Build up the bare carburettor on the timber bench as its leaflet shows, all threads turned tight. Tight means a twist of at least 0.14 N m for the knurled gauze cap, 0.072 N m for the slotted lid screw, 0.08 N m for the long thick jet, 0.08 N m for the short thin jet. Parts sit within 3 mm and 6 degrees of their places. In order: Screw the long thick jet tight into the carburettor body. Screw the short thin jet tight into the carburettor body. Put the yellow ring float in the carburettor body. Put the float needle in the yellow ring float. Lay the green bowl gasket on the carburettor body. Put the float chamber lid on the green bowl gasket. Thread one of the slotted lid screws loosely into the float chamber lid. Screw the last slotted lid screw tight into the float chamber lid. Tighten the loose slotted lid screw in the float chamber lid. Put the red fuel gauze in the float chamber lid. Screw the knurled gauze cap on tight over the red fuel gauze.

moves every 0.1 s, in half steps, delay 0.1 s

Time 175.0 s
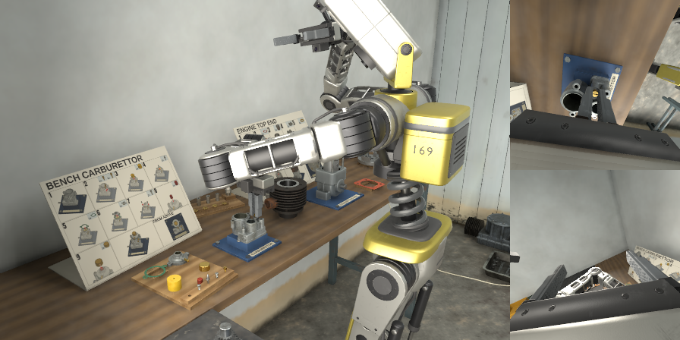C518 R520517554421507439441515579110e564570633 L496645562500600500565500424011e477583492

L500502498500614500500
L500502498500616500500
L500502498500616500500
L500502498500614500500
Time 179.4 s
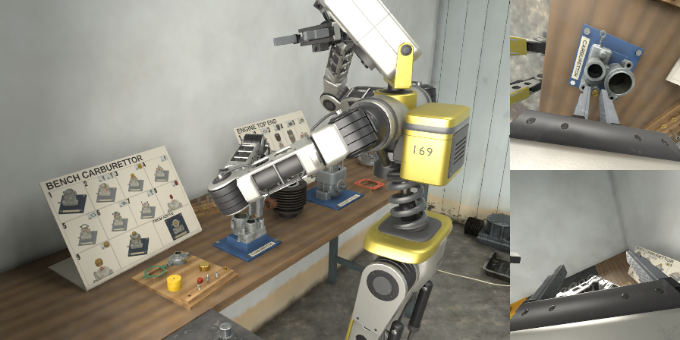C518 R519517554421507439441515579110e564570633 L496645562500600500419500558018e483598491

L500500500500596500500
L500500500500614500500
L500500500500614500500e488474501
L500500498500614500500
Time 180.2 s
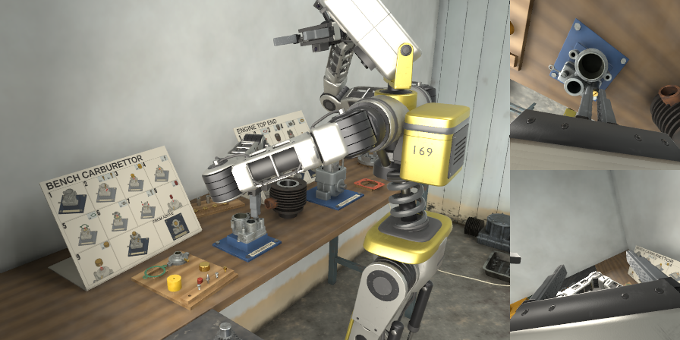C518 R519517554421507439441515579110e564570633 L496645562500600500556500583010e479590491

L500500498500616500500
L500500498500614500500
L500500498500614500500
L500500498500614500500
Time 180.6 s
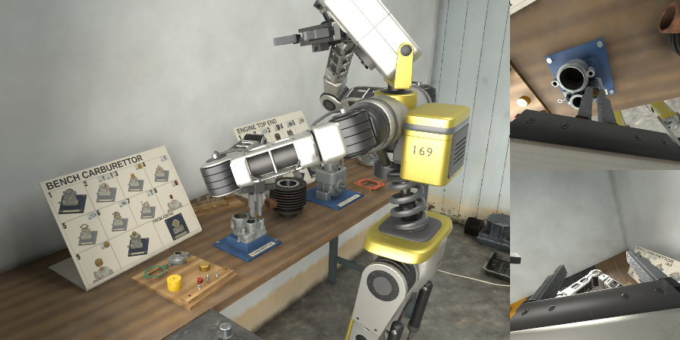C518 R519517554421507439441515579110e564570633 L496645562500600500598500521010e478587492

L500500498500614500500
L500500498500614500500
L500500498500614500500e496482502
L500500498498614500500
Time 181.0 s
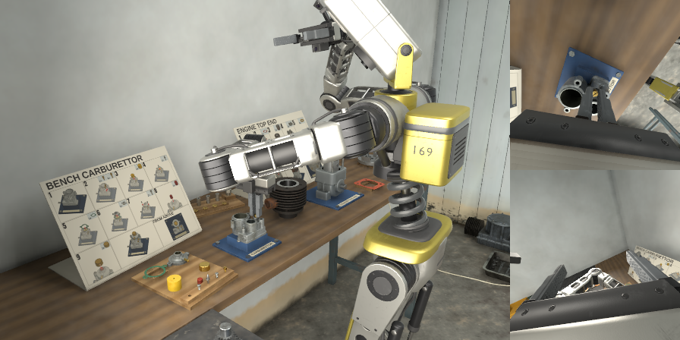C518 R519517554421507439441515579110e564570633 L496645562500600500580500439010e477584492

L500500498498614500500
L500500498500616500500
L500500498500616500500
L500500498500614500500
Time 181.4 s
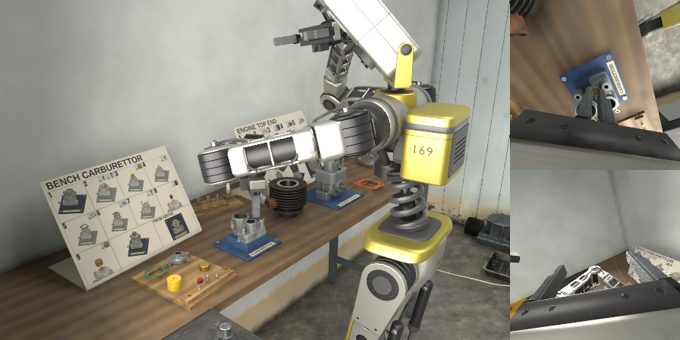C518 R519517554421507439441515579110e564570633 L496645562500600500505500400010e477581492

L500500498500614500500
L500500498500614500500
L500500498498614500500
L500500498498614500500e497482506
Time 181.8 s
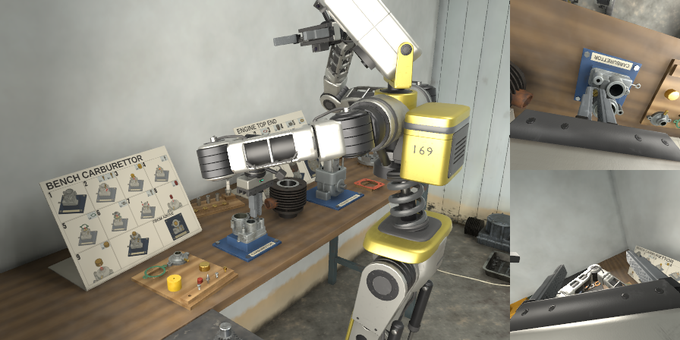C518 R519517554421507439441515579110e564570633 L496645562500600501427501432010e476579493

L500500500500608500500
L500500500500568500500
hold
hold
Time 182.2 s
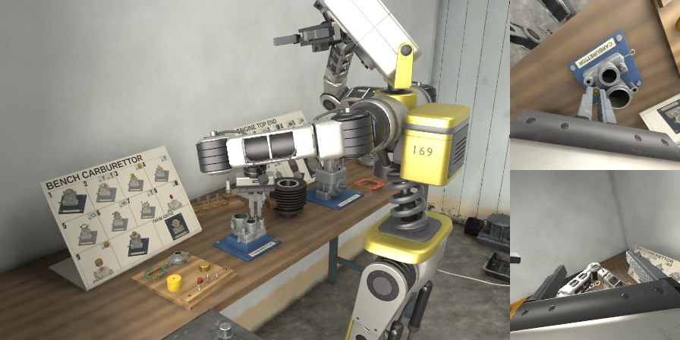C518 R519517554421507439441515579110e564570633 L496645562500600500400500497010e476576494

hold
L500500498500452500510
L500500498500404500507
L500500500500388500500
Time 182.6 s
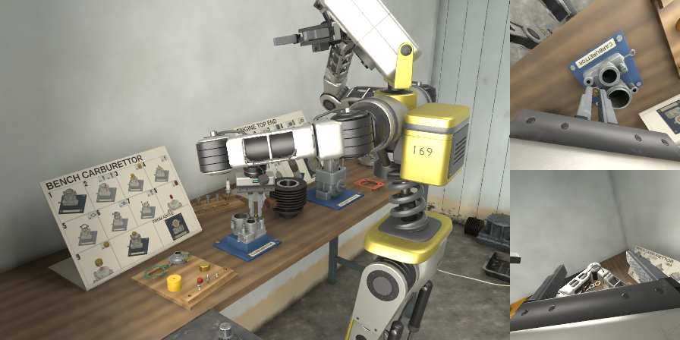C518 R519517554421507439441515579110e564570633 L496645561500600500404500473020e476577493

L500500502500386500500
L500500500500384500500
L500500500500386500500
L500500500500386500500
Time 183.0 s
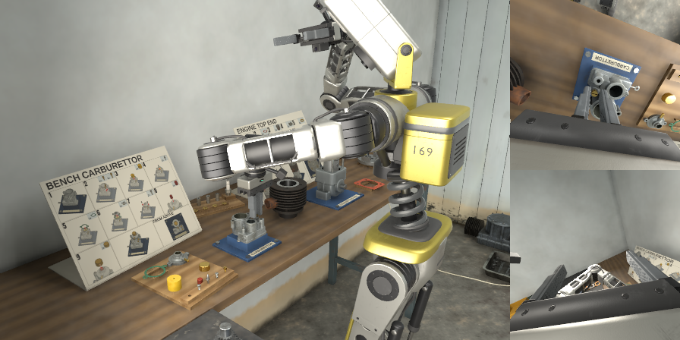C518 R519517554421507439441515579110e564570633 L496645561500600500448500414017e476579493

L500500500500386500500e502506500
L500500500500386500500
L500500500500384500500
L500500500500384500500
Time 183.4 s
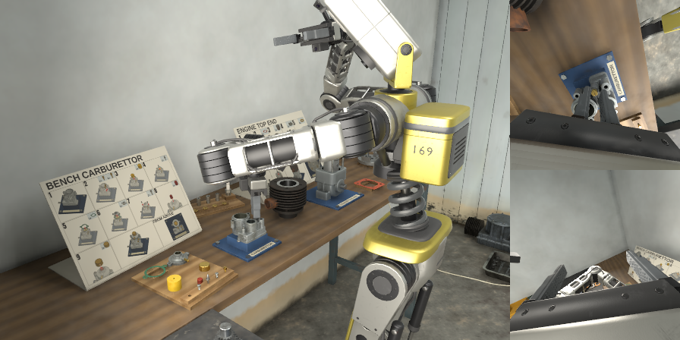C518 R520517554421507439441515579110e564570633 L496645561500600500542500409017e477582492

L500500500500386500500
L500500500500386500500
L500500500500386500500
L500500500500386500500
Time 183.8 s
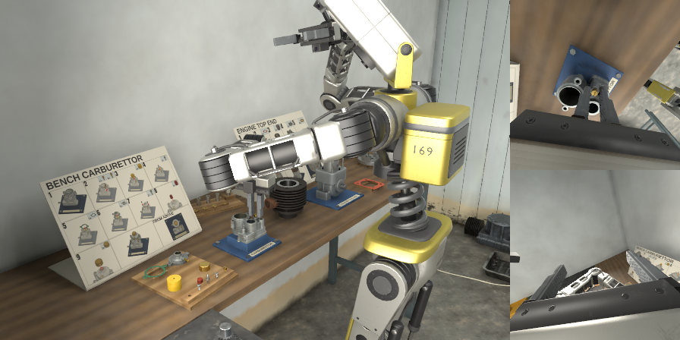C518 R519517554421507439441515579110e564570633 L496645561500600500593500463017e478585492

L500500500500386500500
L500500500498386500500
L500500502498386500500e502510502
L500500500500386500500
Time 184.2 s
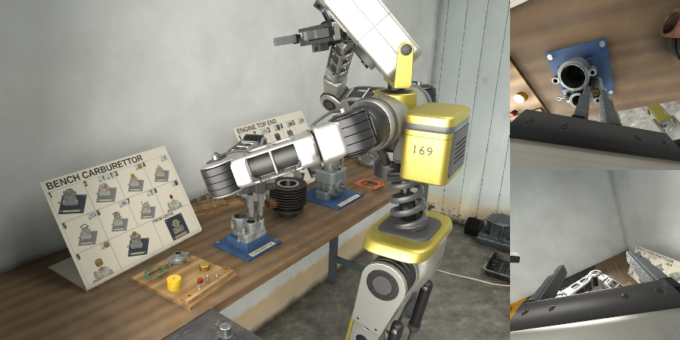C518 R519517554421507439441515579110e564570633 L496645561500600500588500547017e479589491

L500500500500386502500
L500500500500386500500
L500500500500386500500
L500500500500384500500
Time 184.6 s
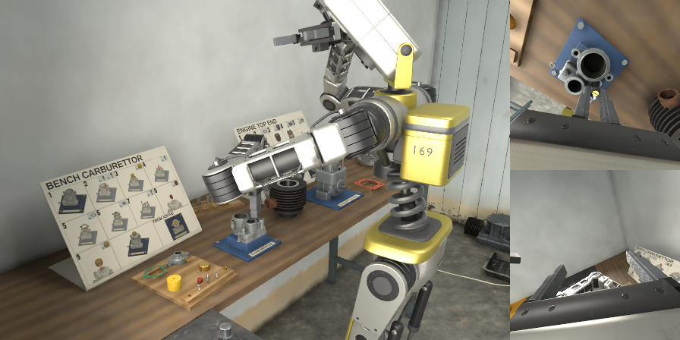C518 R519517554421507439441515579110e564570633 L496645561500600500521500598017e480592491

L502500500500384500500
L500500500500386500500
L500500500500394500500
L500500500500434500500
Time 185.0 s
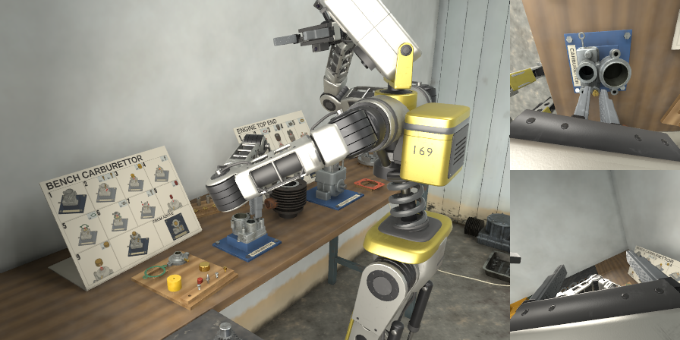C518 R519517554421507439441515579110e564570633 L496645561500600500439500579017e482596491

L500500500498478500500
hold
L500500500500500500500
hold
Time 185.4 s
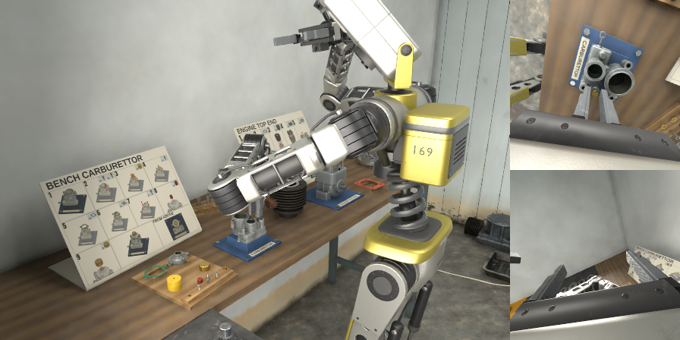C518 R519517554421507439441515579110e564570633 L496645561500600500419500558017e483598491

L500500500500508500483
L500500500500548500500
L502502500500592500500
L502502500500612500500e488474499
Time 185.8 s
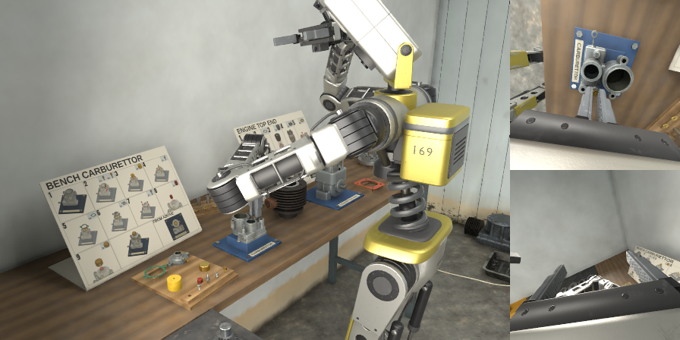C518 R519517554421507439441515579110e564570633 L495645562500600500435500576010e482597491

L502500500500614500500
L502500500500614498500
L502500500500614498500
L502500498500614500500
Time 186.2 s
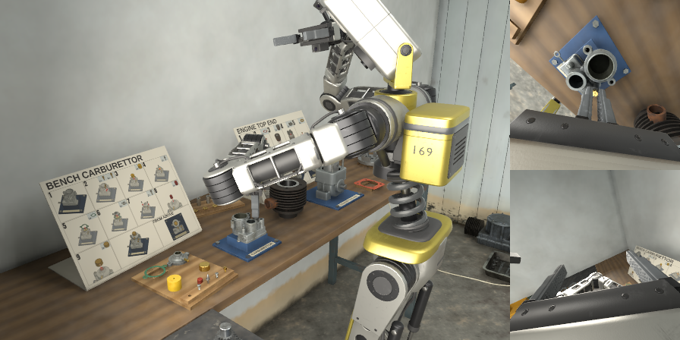C518 R519517554421507439441515579110e564570633 L495645562500600500526500596010e480591491

L502500498500616500500
L502500498500616500500
L502500498500614500500
L502500498498614500500
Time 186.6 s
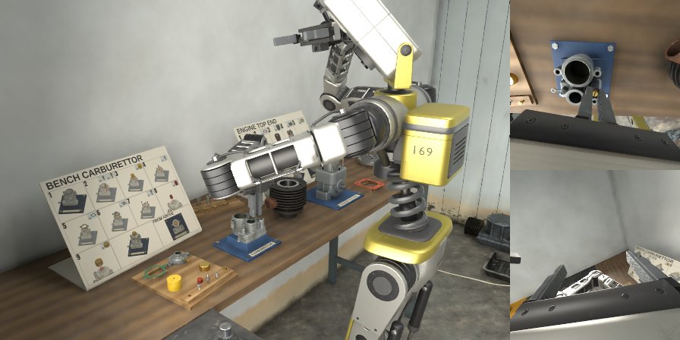C518 R519517554421507439441515579110e564570633 L496645562500600501586500551010e479589491

L502500496498614500500
L500500496498614500500
L500500496498614500500
L500500496498614500500e494478502
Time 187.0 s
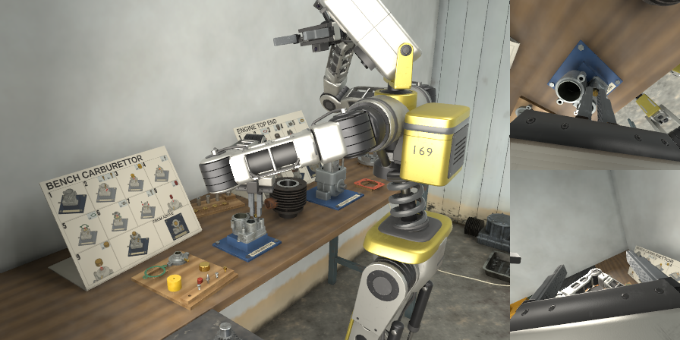C518 R519517554421507439441515579110e564570633 L496645562500600500595500468010e478586492

L500500496500616500500
L500500496500616500500
L500500498498614500500
L500500498498614500500
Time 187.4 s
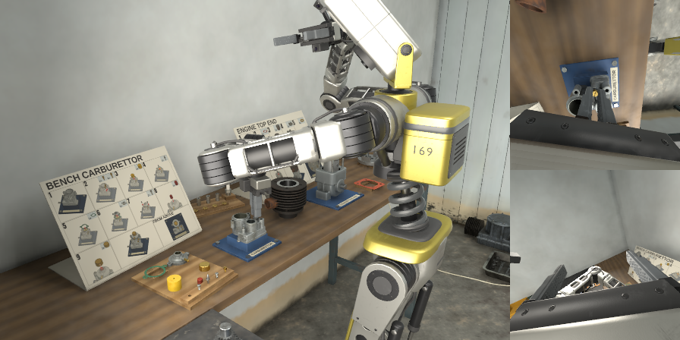C518 R519517554421507439441515579110e564570633 L496645562500600500526500403010e477581492

L498500498500614500500
L498500498500614500500
L498500498500614500500
L498500498500614502500
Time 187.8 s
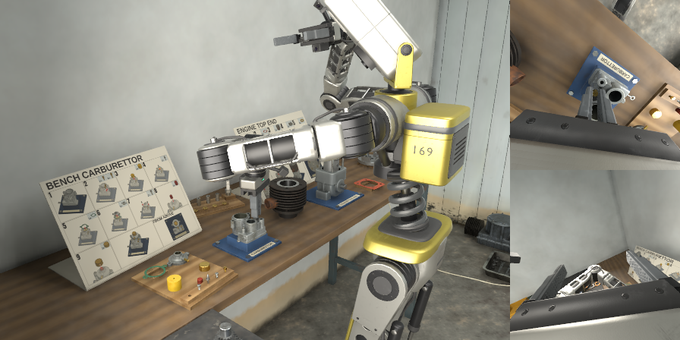C518 R520517554421507439441515579110e564570633 L496645562501600500453500412010e476580493

L500500500500614502500
L500500500500614500500
L500500500500608500500
L500500500500568500500e498486504
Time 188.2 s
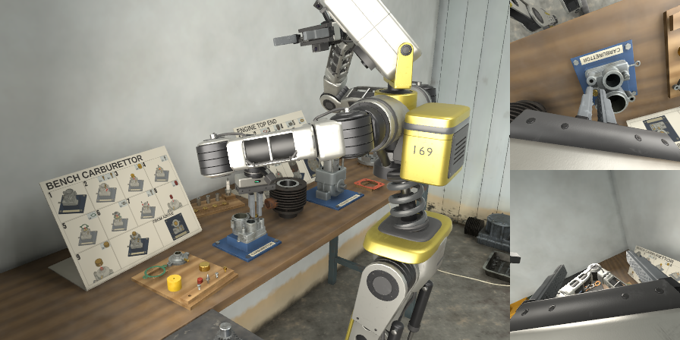C518 R519517554421507439441515579110e564570633 L496645561500600500402501478010e476577493

hold
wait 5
L502500500
hold
hold
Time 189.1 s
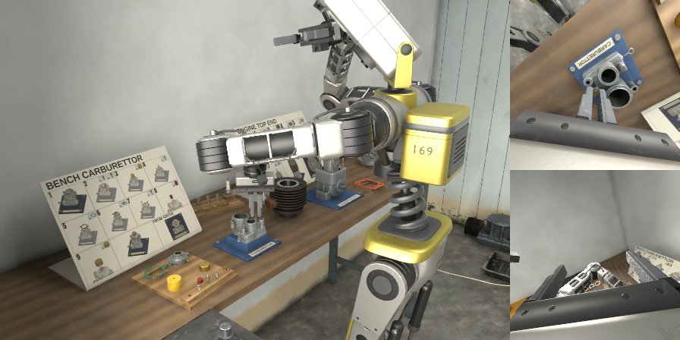C518 R519517554421507439441515579110e564570633 L496645561500600500400500498010e476576493

L502500500500456500510
L502500500500412500507
L502500500500396500500
L500502500500394500500
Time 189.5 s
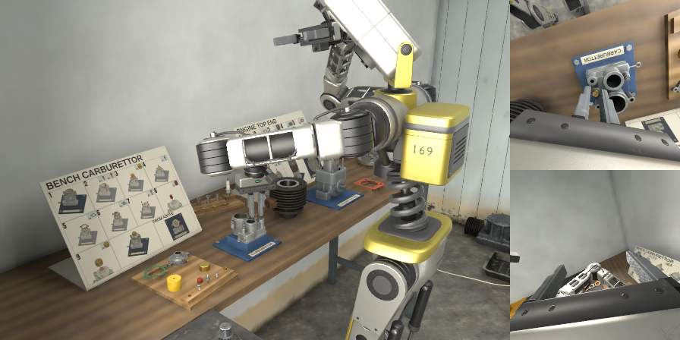C518 R520517554421507439441515579110e564570633 L496645561500600500415500448017e476577493

L498500500500392500500
L498500500500392500500
L500500500500394500500
L500500500500394500500
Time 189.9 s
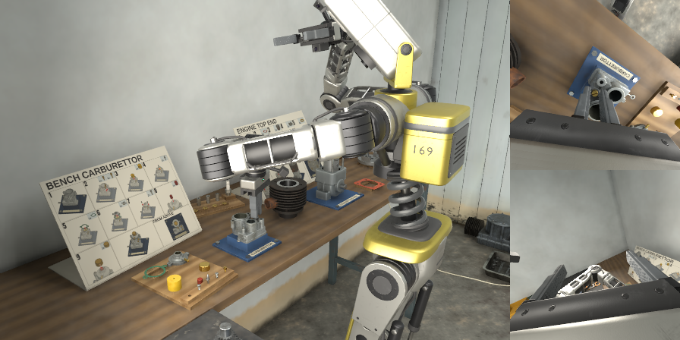C518 R519517554421507439441515579110e564570633 L496645562500600500469500405017e476579493

L500500500500394500500
L500500500500394500500e500504498
L500500500500394500500
L500500500500394500500
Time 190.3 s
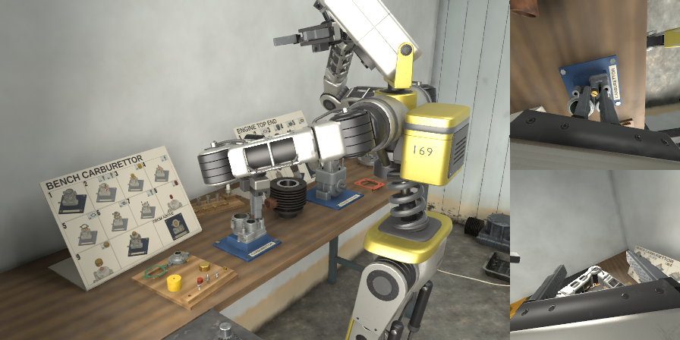C518 R519517554421507439441515579110e564570633 L496645561500600500547500412017e477582492

L500500500500392500500
L500500500500392500500
L500500500500394500500
L500500500500394500500
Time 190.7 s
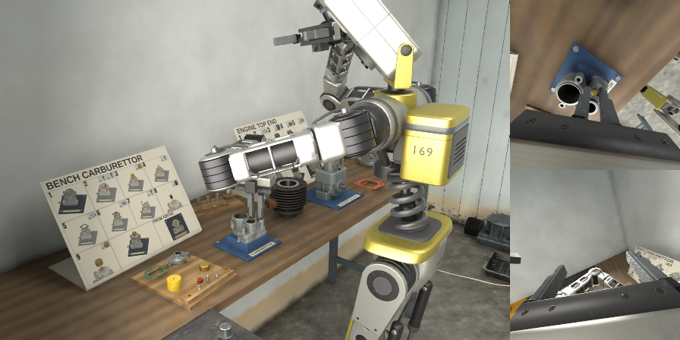C518 R519517554421507439441515579110e564570633 L496645561500600500597500474017e477585492

L500500500500394500500
L500500500500394500500
L500500500500394500500
L500500500500394500500
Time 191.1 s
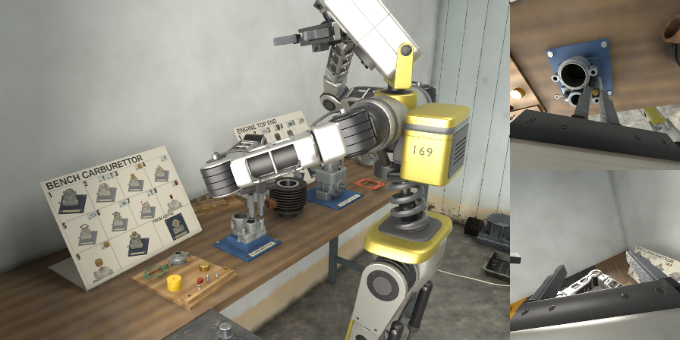C518 R519517554421507439441515579110e564570633 L496645561500600500586500552017e479588491

L500500500500394500500
L502500500500400500500
L500500500500438500500
hold
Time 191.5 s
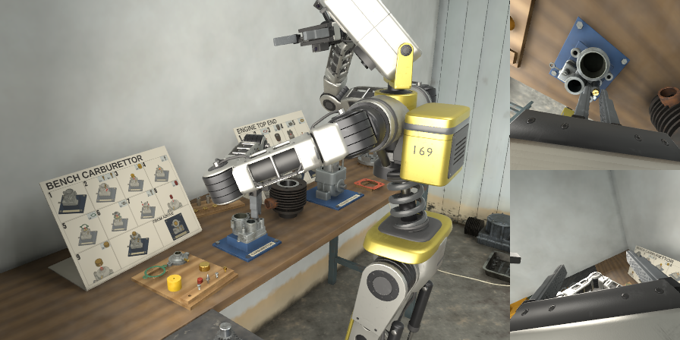C518 R519517554421507439441515579110e564570633 L496645561500600500526500597017e480592491

hold
L500500500498500500500
hold
hold
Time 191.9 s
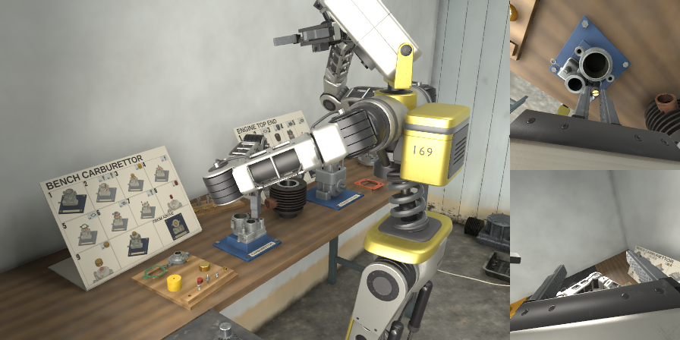C518 R519517554421507439441515579110e564570633 L496645561500600500524500597017e480592491

L500500500500546500483
L500500500502590500500e494482500
L500500500502606500500
L500500500500606500500
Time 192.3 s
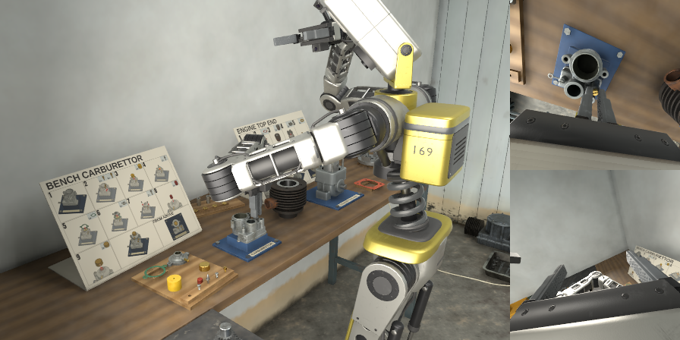C518 R520517554421507439441515579110e564570633 L496645561500600500571500571011e479589491

L500500500500606500500
L500500500500608500500
L500500500500608500500
L502500500500606500500
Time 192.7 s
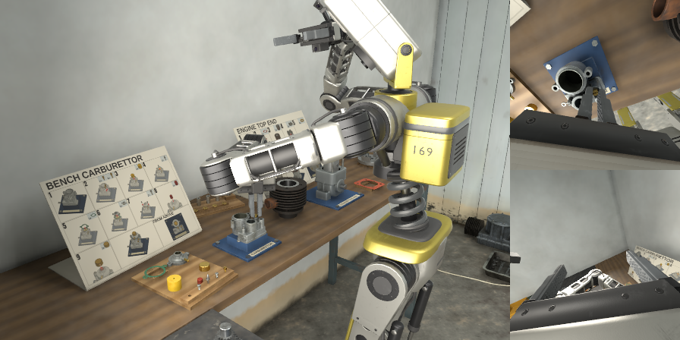C518 R519517554421507439441515579110e564570633 L496645561500600500600500497010e478586492

L502500500500606500500
L502500500500608500500e494478502
L502500500500608498500
L502500500500606498500
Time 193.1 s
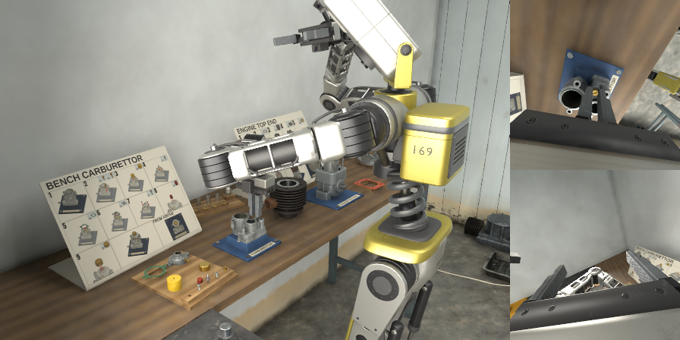C518 R519517554421507439441515579110e564570633 L495645561499600500574500433010e477583492

L504500500500606500500
L504500500500608500500
L504500500500608498500
L502500498498608500500
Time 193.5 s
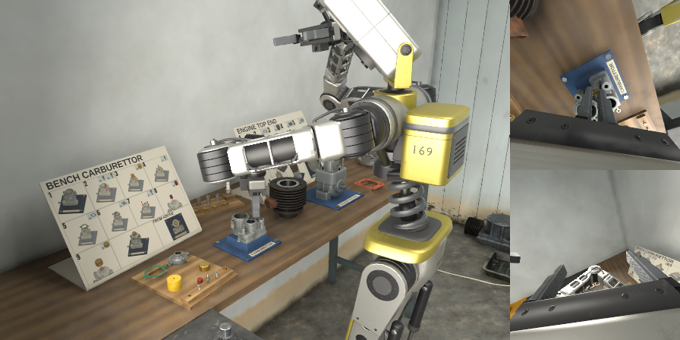C518 R519517554421507439441515579110e564570633 L496645562500600500503500400011e477581492

L500500498500608500500
L500500498500608500500
L500500500500606500500
L500500500498606500500
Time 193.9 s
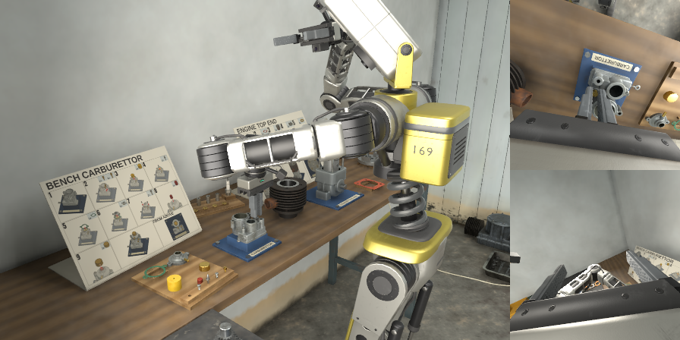C518 R519517554421507439441515579110e564570633 L496645561500600500423500437011e476578493

L500500500500608500500
L500500500500600500500
L500500502500562500500
L500500502500522500500
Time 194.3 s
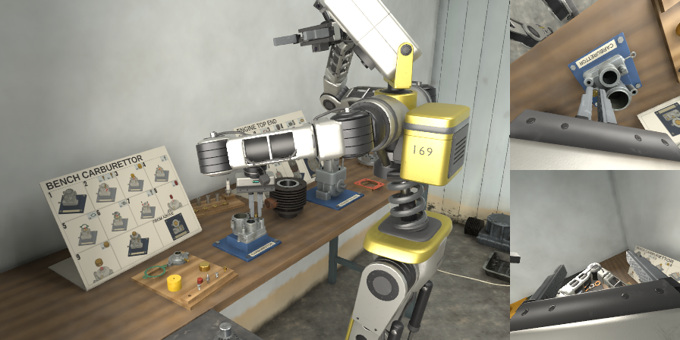C518 R519517554421507439441515579110e564570633 L496645561500600500400500495011e476577493

hold
hold
L502496500
L502494500
L502490502
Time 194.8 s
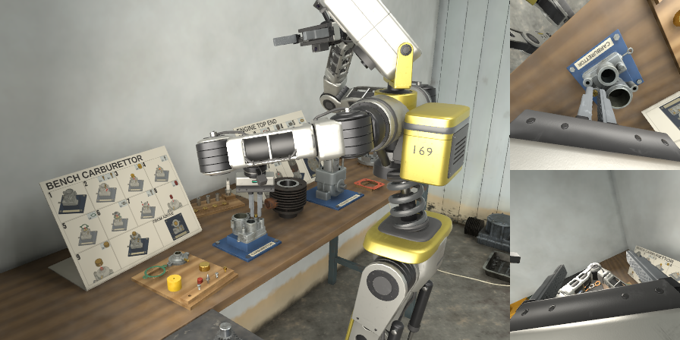C518 R519517554421507439441515579110e564570633 L496645561500600500400500499010e476576494

L502488502
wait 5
L502484502
L502482502
hold
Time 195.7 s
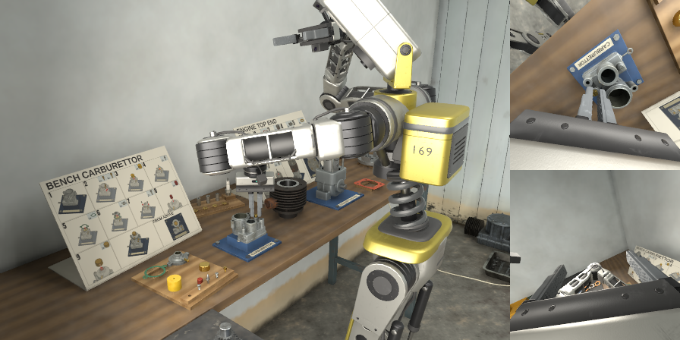C518 R519517554421507439441515579110e564570633 L496645561500600499400500499010e476576494

L498498498500500500500
hold
hold
hold
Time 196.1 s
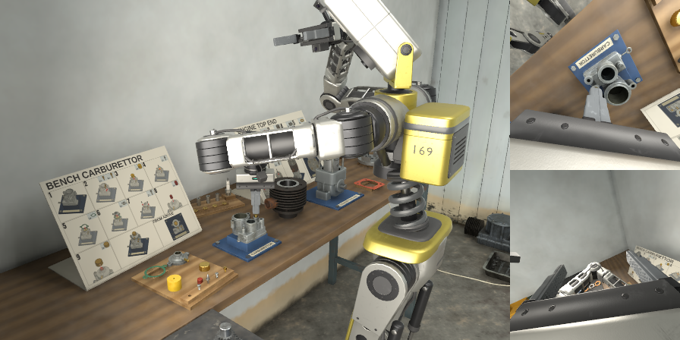C518 R519517554421507439441515579110e564570633 L496643562500600500400500500000e476575493

L500502500500458500500
L500506500500416500500
L498506500500402500500
L500506500500410500500
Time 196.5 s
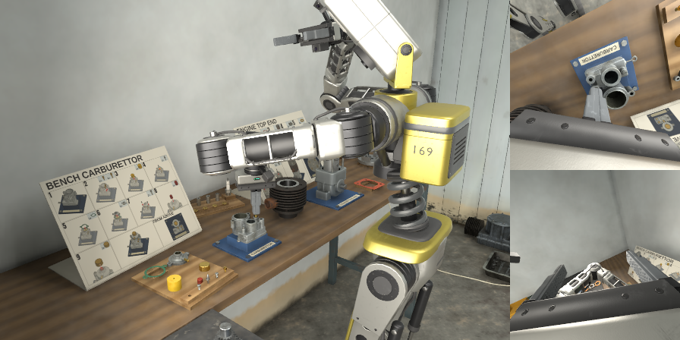C518 R519517554421507439441515579110e564570633 L496643562500600500405500469000e476576493

L500504500500444500500
L500500500500480500500
L500500500
hold
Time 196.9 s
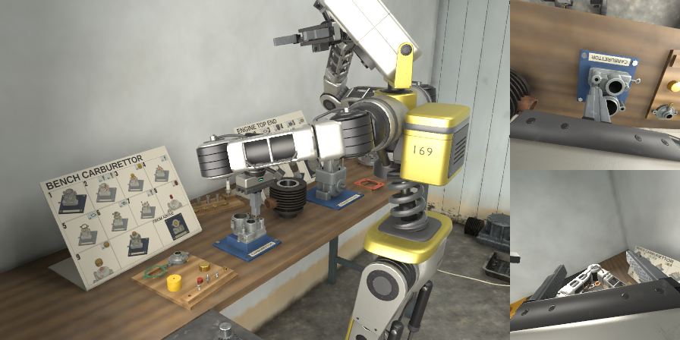C518 R519517554421507439441515579110e564570633 L496644561500600500427500432000e476578493

hold
L500506500
L500512500
L500516500
L500522500
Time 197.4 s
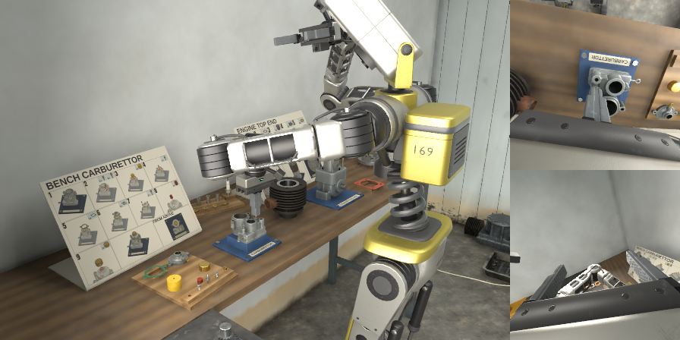C518 R520517554421507439441515579110e564570633 L496644561500600500427500432000e476578493

L500526500
L500530500
hold
L500530500498502498500
L500532500498516498500
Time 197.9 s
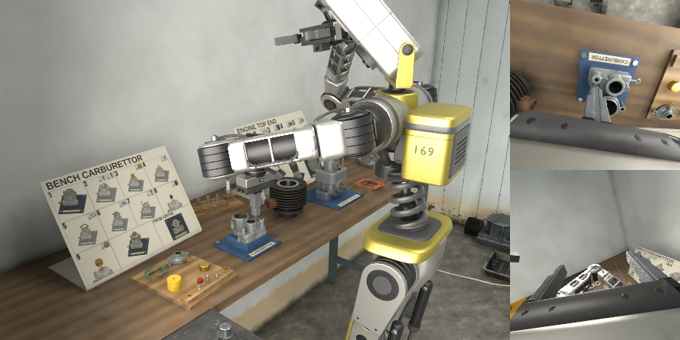C518 R520517554421507439441515579110e564570633 L496644562499600501427500432000e476579493

L500532500500530498500
L500530500500536498500
L500530500500538498500
L500530500500538500500
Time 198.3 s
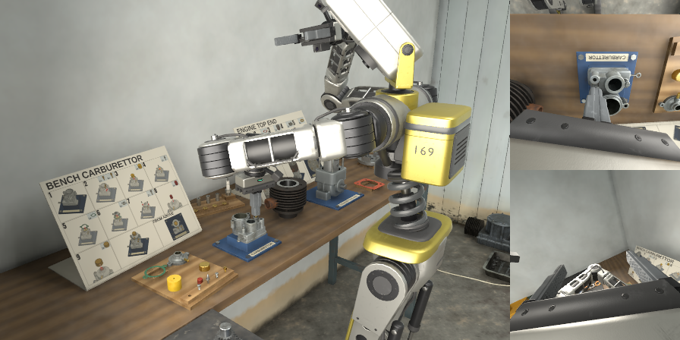C518 R520517554421507439441515579110e564570633 L496644562500600500414500449000e476578493

L500532500500538500500
L500532500498540498500
L500532498498540498500
L500530498500538498500
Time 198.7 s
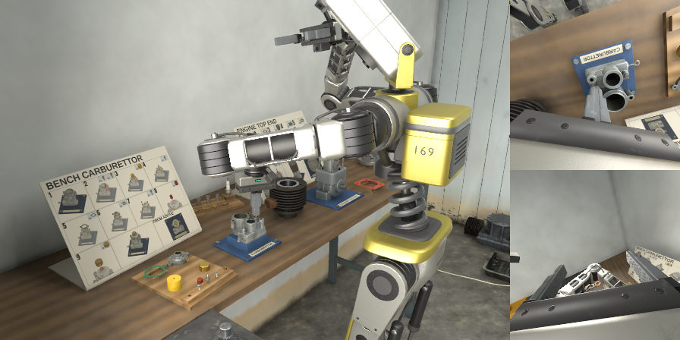C518 R520517554421507439441515579110e564570633 L496644562499600500404500471000e476577493

L500530498500536498500
L500532498498522500500
L500532498498508500500
hold
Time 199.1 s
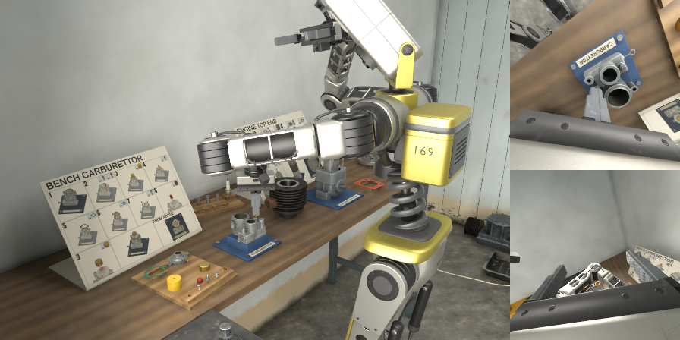C518 R520517554421507439441515579110e564570633 L496644562499600500400499493000e476577494

L500530496500502498500
hold
hold
L500520496
